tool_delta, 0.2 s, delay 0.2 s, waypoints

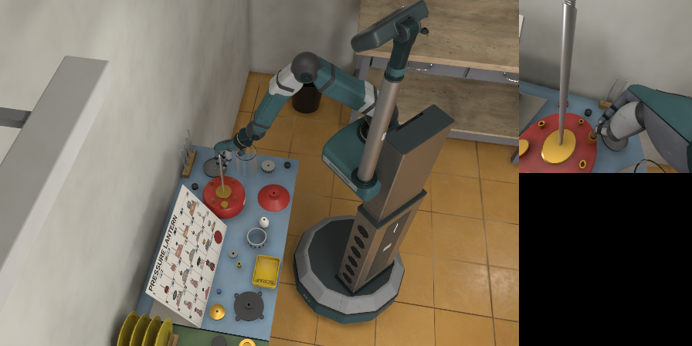R -157 1601 1180, -16 94 -30, -88 0 47, 0, tips 15 38 124, 16 53 126, 6 45 63. Base. Camera 1763, 0 81 58, 100 0 0

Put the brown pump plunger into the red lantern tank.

R497502503497501501500t501508498i501492497m500500500 B500500500
